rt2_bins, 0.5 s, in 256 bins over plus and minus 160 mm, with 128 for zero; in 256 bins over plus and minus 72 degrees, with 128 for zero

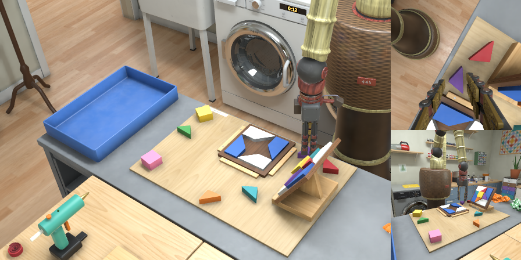R 500 -127 60, 1 0 -100, 97 25 1, 48. Camera 1734 113 1194, -68 -35 -64, -37 92 -10

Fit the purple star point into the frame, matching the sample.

0 128 128 118 128 129 128 163
